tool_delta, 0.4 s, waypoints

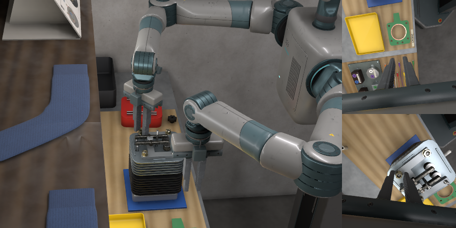R -25 1157 1524, 0 100 1, 78 0 -63, 25. L 125 1054 1150, 0 100 0, 99 0 15, 22. Base. Camera 1394, 4 58 81, 100 -6 0

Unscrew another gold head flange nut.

R500500500500501624500 L500500500 B500500500
